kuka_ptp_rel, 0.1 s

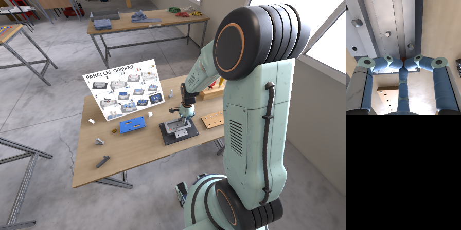R joints 3 22 119 1 30 31, 404 -18 38, 0 1 -100, 82 -57 0, 4, tips 0 -10 133, 9 5 133, -9 5 133. Torso joints 278. Base. Camera 41 186 658, 55 -19 -81, -32 -95 0

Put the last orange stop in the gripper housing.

GRIP(5.7)
SET_thumb({thumb_x 0.0, thumb_y -3.0, thumb_z 0.0})
SET_index({index_x 3.0, index_y 1.0, index_z 0.0})
SET_middle({middle_x -3.0, middle_y 1.0, middle_z 0.0})
